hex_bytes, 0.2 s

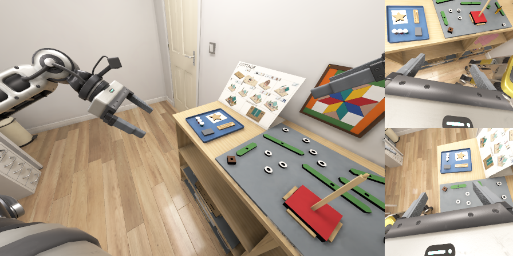R 296 103 272, -42 71 57, 80 0 59, 110. L -141 222 308, 71 70 5, 7 0 -100, 110. Base. Head 21 39. Camera 471, 0 63 77, 100 0 0

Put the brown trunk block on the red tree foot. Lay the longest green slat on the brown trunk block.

8008008008008008000008008008008008008000009E4800800800800
